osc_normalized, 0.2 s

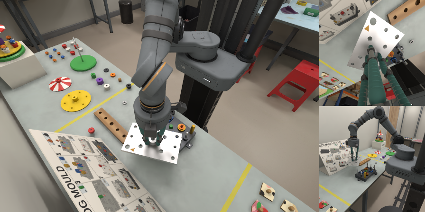R 501 109 137, 0 1 -100, 17 -99 -1, 30. Base. Camera 694 293 657, -48 -41 -78, -67 74 3

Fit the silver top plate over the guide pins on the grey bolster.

[-0.020, -0.004, 0.074, -0.001, -0.003, 0.235, 1.00, 0.000, 0.000, 0.000]
